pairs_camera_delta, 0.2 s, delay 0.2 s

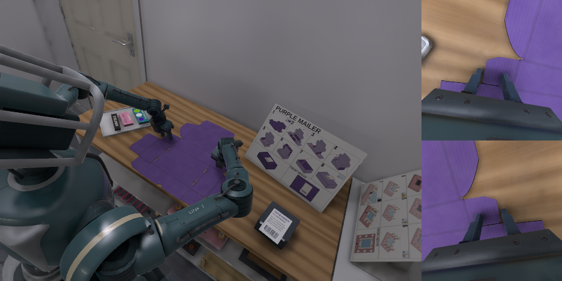R 56 128 1056, -4 52 85, 82 51 -27, 42. L -229 -24 1174, 12 60 79, 84 36 -39, 43. Base. Camera 821, 10 -73 -68

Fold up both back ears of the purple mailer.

R: position x=-7 y=-23 z=-13 rotation rx=+2.1 ry=-1.9 rz=+2.6 grip=-1 | L: position x=+12 y=-12 z=-19 rotation rx=-2.1 ry=+2.6 rz=-2.5 grip=-1 | base forward=+0 left=+0 turn_left=+0.0
